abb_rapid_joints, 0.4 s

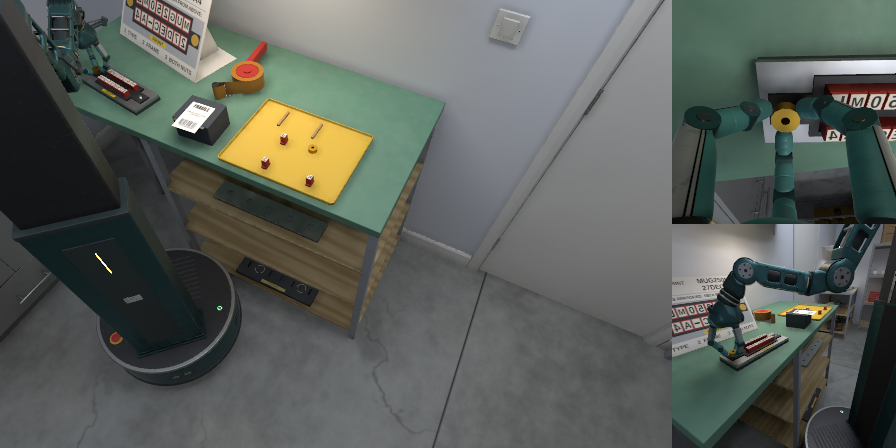R joints 5 18 84 7 -62 169, 552 -28 944, 0 0 -100, -100 -8 0, 27, tips 0 -22 151, 19 11 152, -19 11 152. Torso joints 836. Base. Camera -836 -336 1836, 52 -22 -82, -33 -94 5
MoveAbsJ [4.8,17.9,83.6,7.0,-61.9,169.2], vmax, fine, tool0;
g_MoveTo 27.3;
Set_thumb [0.0,-21.7,151.1];
Set_index [19.2,11.1,152.1];
Set_middle [-19.0,11.0,151.7];
Set_torso [836.1];
Set_base [0.0,0.0,0.0];

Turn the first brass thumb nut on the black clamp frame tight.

MoveAbsJ [5.0,17.9,83.6,7.9,-62.2,167.8], vmax, fine, tool0;
g_MoveTo 30.5;
Set_thumb [0.0,-23.8,151.1];
Set_index [20.9,11.5,151.4];
Set_middle [-20.7,11.8,151.8];
Set_base [0.1,0.0,0.0];
